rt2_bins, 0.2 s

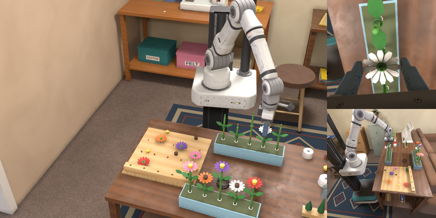R 508 250 170, -1 0 -100, 99 -16 -1, 58. Base. Camera 1943 80 1279, -80 -16 -58, -18 98 -3

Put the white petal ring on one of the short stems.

0 128 128 128 128 128 128 98 128 128 128
